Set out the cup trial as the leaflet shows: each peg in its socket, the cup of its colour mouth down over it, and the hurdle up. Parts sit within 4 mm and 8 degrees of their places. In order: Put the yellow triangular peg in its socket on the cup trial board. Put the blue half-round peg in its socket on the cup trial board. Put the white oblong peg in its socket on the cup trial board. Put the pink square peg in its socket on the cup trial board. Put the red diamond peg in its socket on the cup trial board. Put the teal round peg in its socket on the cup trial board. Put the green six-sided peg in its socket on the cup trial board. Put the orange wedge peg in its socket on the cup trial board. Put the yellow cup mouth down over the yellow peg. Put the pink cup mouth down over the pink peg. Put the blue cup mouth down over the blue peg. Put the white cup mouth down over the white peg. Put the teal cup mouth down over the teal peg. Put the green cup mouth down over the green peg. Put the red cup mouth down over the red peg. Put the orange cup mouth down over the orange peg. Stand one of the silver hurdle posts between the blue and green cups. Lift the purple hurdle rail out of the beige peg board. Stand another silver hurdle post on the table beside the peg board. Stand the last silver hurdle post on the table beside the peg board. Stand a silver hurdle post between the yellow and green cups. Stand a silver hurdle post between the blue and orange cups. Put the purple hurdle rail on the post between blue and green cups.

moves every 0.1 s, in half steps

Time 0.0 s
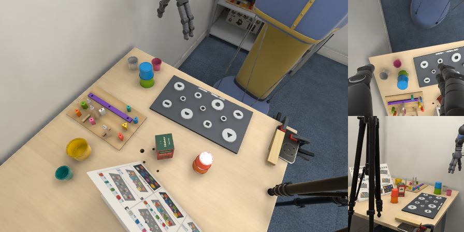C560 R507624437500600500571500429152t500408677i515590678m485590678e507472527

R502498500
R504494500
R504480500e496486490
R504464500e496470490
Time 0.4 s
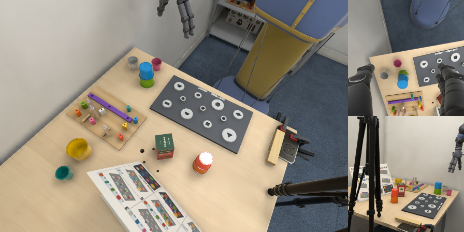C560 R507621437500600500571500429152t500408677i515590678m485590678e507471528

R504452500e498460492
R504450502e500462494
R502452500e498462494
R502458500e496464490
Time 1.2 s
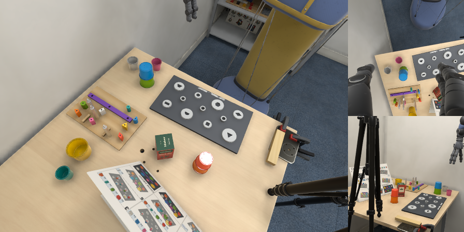C560 R507603437500600500571500429152t500408677i515590678m485590678e508453528

hold
hold
hold
hold
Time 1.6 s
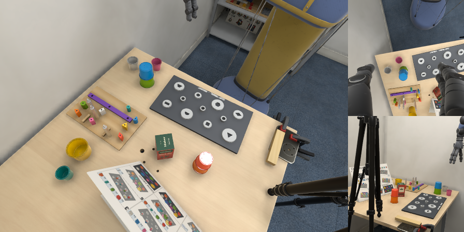C560 R507603437500600500571500429152t500408677i515590678m485590678e507451527

hold
B501501503
B504505511
B509510524
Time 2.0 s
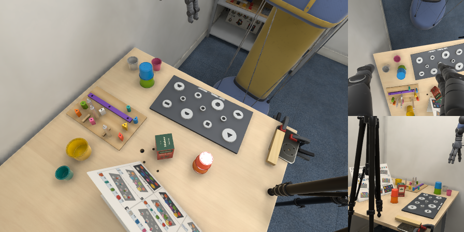C560 R509602431500600500573500431152t500408677i515590678m485590678e507451524

B513515537
B517520548
R504498494 B520524557
B522527565
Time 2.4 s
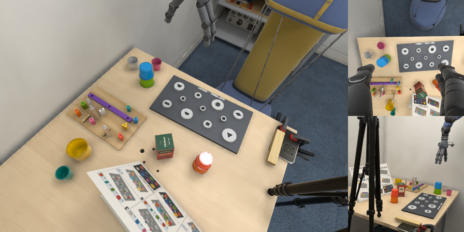C560 R522603393500600500583500444152t500408677i515590678m485590678e505451487

B524530570
B525531572
B525530572
B524529570
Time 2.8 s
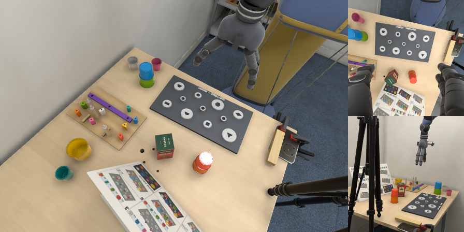C560 R550603345500600500593500463152t500408677i515590678m485590678e513451434

B523527565
B520524556
B516519545
B512514535
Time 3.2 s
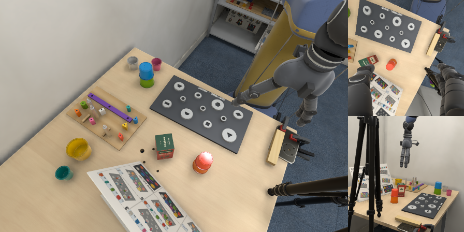C560 R576603315499600500598501479152t500408677i515590678m485590678e527451394

B507509521
hold
hold
hold
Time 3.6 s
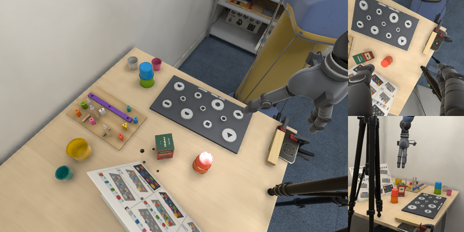C560 R580602312500600500598500481152t500408677i515590678m485590678e530451386

hold
hold
hold
hold
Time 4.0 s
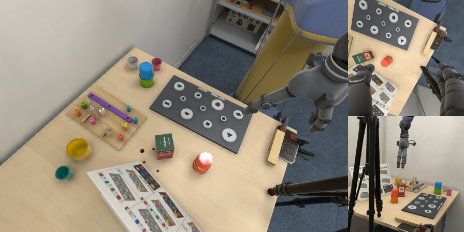C560 R581603311500600500598500481152t500408677i515590678m485590678e531451385

hold
hold
hold
R500496500
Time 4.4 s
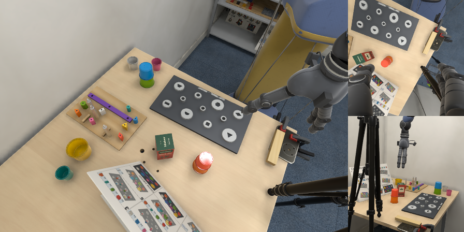C560 R580603311500600500598500481152t500408677i515590678m485590678e531451385

R496496500
R494494500498502502500
R490492500
R486490500498504502500
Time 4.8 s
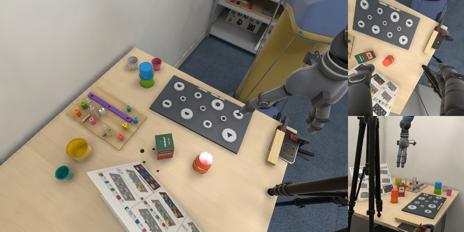C560 R578602311499600499598501480152t500408677i515590678m485590678e530451387

R484490500
R480490500498504502500
R478488498496504502500e492498516
R474486499496504502500e494496518
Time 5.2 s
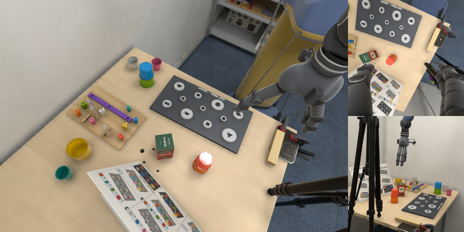C560 R572600310498600497597501477152t500408677i515590678m485590678e529450390

R472484501496506502500e492498520
R470484501496506502500
R466484499496506504500
R462484501496508504500
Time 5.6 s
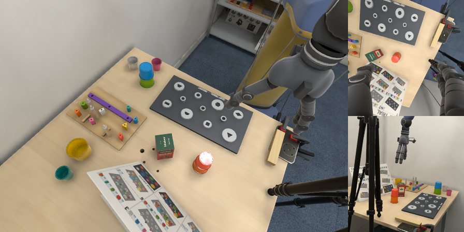C560 R564597310496600494596502472152t500408677i515590678m485590678e527449396

R462482503496508502500e489500528
R458480503496508502500e491496530
R456480505496508504500
R452480505494510504500
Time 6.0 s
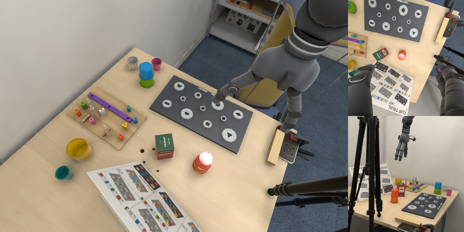C560 R554593310494599491594502466152t500408677i515590678m485590678e524448403

R450480505494510504500e485502534
R448478507494510504500e489500534
R448478509494510504500e487502536
R446478511494510504500e485504540
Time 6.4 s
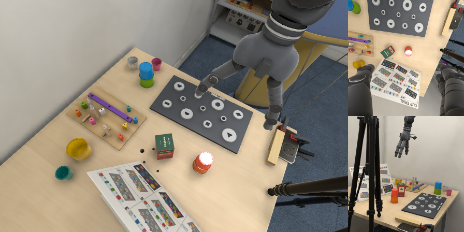C560 R542589311491599487591502458152t500408677i515590678m485590678e521448412

R444478513494510504500e485506540
R442480515494512504500e485508540
R440480517494512502500e485508542
R440480519496512502500e485510542
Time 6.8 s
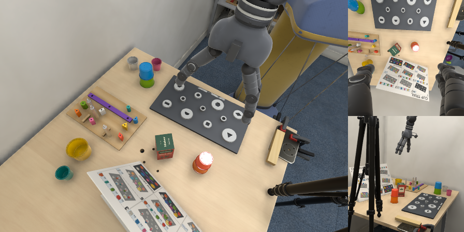C560 R528585314489598483587501450152t500408677i515590678m485590678e518448423

R440482521496512504500e483514542
R440484523494512504500e483514544
R438484525494512502500e483514546
R439486527494514502500
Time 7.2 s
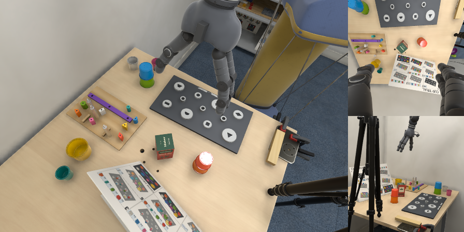C560 R513582319486597480582500442152t500408677i515590678m485590678e515451434

R439490529494514502500
R439492531496512502500
R441494533496512502500
R443496535494514502500
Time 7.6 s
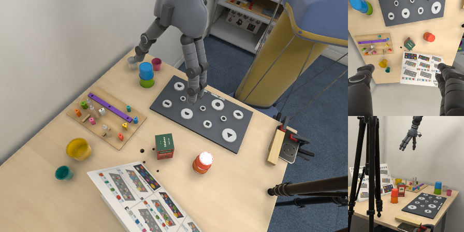C560 R499581326484596478576498434152t500408677i515590678m485590678e511456445

R443498535494514502500
R445502537496512500500
R447504537496512500500
R447508539496512500500
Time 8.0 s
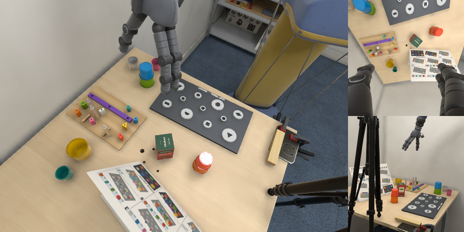C560 R486582334482595475569494428152t500408677i515590678m485590678e508462457

R451512537498512500500
R455516537498512500500e483540534
R457518537496512498500e479550538
R457522537496512498500e481548536
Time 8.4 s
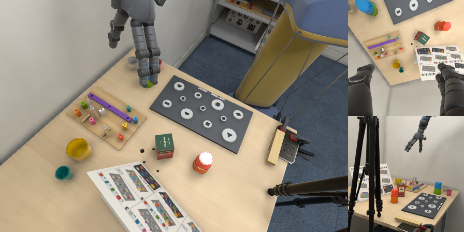C560 R474587342482595474562491422152t500408677i515590678m485590678e504470466

R459524535498510498500e483544530
R465528535498510498500e481552528
R469530533498510498500e483550528
R473534531498510498500e482552522
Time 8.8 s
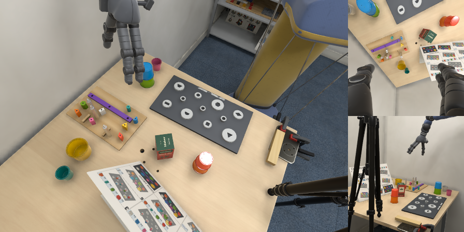C560 R466594349483595474555488418152t500408677i515590678m485590678e501480474

R473536529500508496500e482554520
R477536526500508496500e482556518
R480536524500508498500e484552518
R484538524500506496500e484554514
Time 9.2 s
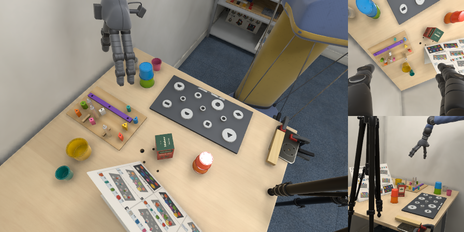C560 R460603355484595474550485415152t500408677i515590678m485590678e498491479

R486538522502504496500e486550514
R488536520502504496500e486550508
R492534518502504496500e488548508
R494534516502504496500e488550506
